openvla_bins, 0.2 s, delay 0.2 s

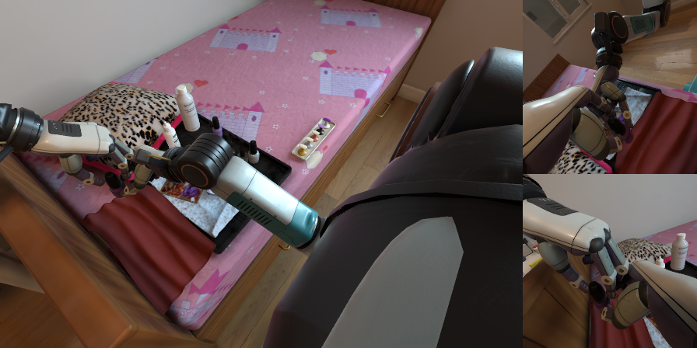R -282 20 509, -73 63 27, -41 -72 56, 3, tips 11 30 123, 16 63 122, 7 33 70, -8 29 64, -17 31 56. L -289 3 479, -1 59 81, -87 39 -29, 32, tips 15 -24 122, 24 -71 123, 7 -71 123, -9 -31 78, -18 -32 68. Camera 614, 0 -59 -81

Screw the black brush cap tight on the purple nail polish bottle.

128 128 128 128 128 128 0 128 128 128 128 128 128 128 128 128 128 128 128 128 128 128 128 122 120 128 119 115 92 128 128 128 128 128 128 127 128 128 128 128 128 128 128 128
